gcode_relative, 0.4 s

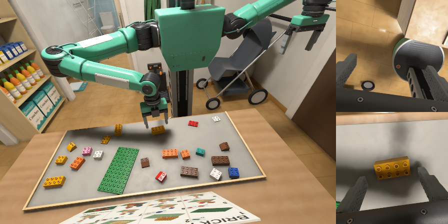R 431 -247 65, 0 1 -100, -6 100 1, 82. L 398 369 320, 0 0 -100, 0 -100 0, 110. Base. Camera 954 -251 567, -76 9 -65, 17 98 -7

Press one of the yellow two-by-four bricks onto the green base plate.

T1 G91 G1 X-0.4 Y-0.3 Z-6.2
T2 G91 G1 X0.4 Y0.1 Z-0.2
